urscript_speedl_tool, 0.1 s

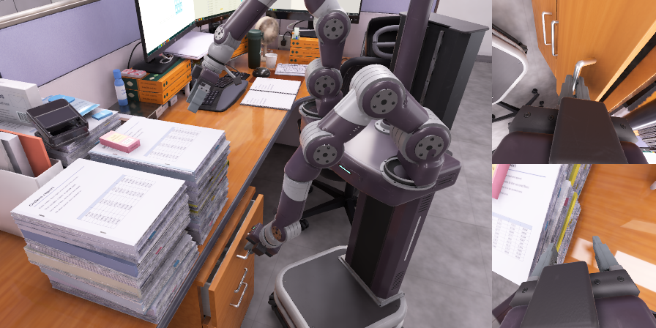R -167 491 1038, -50 84 -21, -19 13 97, 70. L 12 884 810, -42 80 42, -78 -56 28, 10. Camera 1008, 0 57 82, 100 0 0

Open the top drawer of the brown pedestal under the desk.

speedl(in_tool([0.136, 0.001, 0.042, -0.12, 0.50, 0.35]), a=5) # right
rq_move(65) # right
speedl(in_tool([-0.044, -0.189, -0.120, 0.00, 0.00, 0.00]), a=5) # left
rq_move(255) # left
